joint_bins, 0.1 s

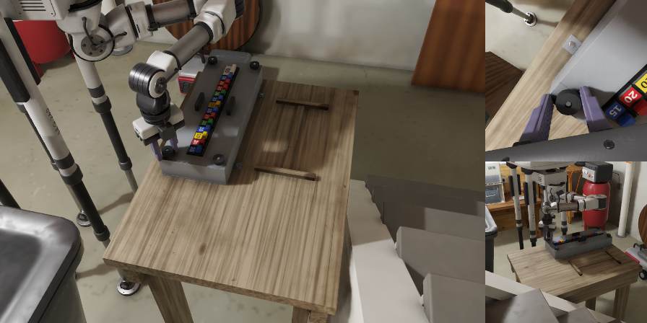R joints -26 94 87 144 85 88 111, 441 -210 75, 0 1 -100, 75 66 1, 36. Torso joints 599. Base. Camera 711 -937 856, -7 67 -74, 100 7 -4

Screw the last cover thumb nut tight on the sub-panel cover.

129 128 128 128 128 129 81 84 127 128 128 128
